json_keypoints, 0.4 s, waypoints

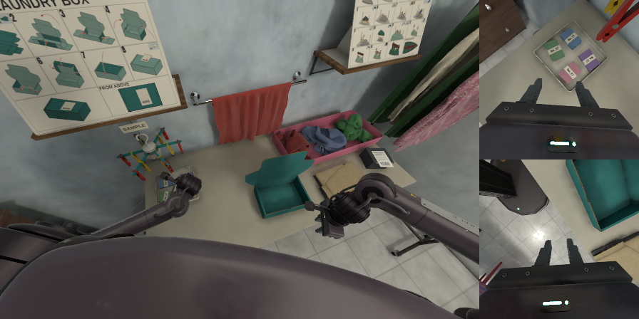R 313 -256 214, 0 1 -100, 100 -3 0, 30. L 360 321 177, 16 48 -87, 96 -29 1, 68. Base. Head 10 55. Camera 122 14 849, 56 10 -82, 17 -99 0
{"right": {"points": [312.9, -256.9, 334.4, 287.5, -255.3, 214.5, 337.8, -257.1, 214.4]}, "left": {"points": [341.8, 264.2, 280.9, 402.3, 308.4, 177.4, 318.6, 334.1, 176.5]}, "base": [0.0, 0.0, 0.000], "head": [0.173, 0.961]}

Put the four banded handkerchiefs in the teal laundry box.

{"right": {"points": [314.3, -257.1, 334.4, 288.9, -255.5, 214.5, 339.2, -257.2, 214.4]}, "left": {"points": [341.9, 264.1, 280.8, 402.3, 308.4, 177.4, 318.6, 334.1, 176.5]}, "base": [-9.3, 54.9, -0.133], "head": [0.172, 0.961]}
